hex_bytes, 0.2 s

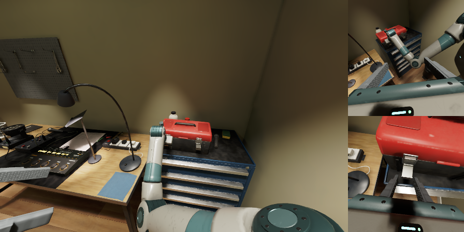R -53 537 674, 12 81 57, 98 -1 -20, 54. L -281 248 162, 59 54 60, 72 -3 -69, 128. Camera 1505, 0 40 92, 100 0 0

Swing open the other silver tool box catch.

7CA8057AC81380780D943800800800800800800000
